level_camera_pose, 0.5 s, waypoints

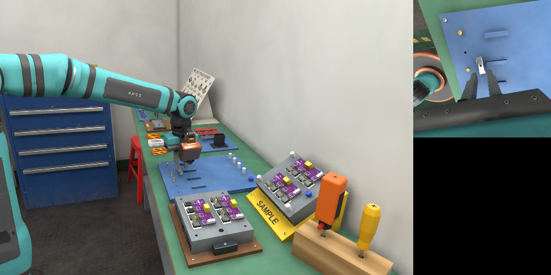R -77 460 914, 0 100 0, 91 1 42, 22. Base. Camera 497, 1 36 93, 100 -3 0
R481615478500600500591501542022 B500500500

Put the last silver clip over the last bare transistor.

R481620479500600500591500542019
